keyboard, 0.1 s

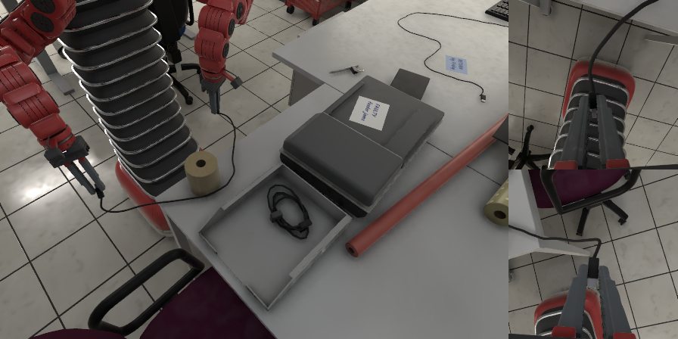R -392 649 424, 27 93 -24, -91 16 -39, 14. L -112 662 750, -5 99 9, -43 6 -90, 9. Camera 730, 2 80 60, 100 -2 0

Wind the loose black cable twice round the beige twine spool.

R> x14 L> a18 r1 s12 q3 x9
